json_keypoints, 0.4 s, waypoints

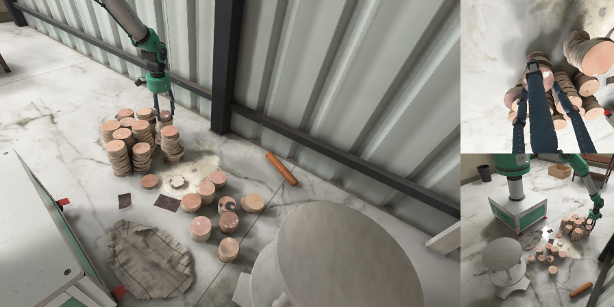R 813 313 162, 0 0 -100, 0 -100 0, 73. Camera 328 -523 814, 56 45 -69, 68 -72 9
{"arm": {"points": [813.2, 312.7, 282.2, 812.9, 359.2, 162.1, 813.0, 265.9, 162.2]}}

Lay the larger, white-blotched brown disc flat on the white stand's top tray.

{"arm": {"points": [812.6, 309.1, 333.2, 812.6, 350.5, 213.2, 812.6, 267.6, 213.2]}}
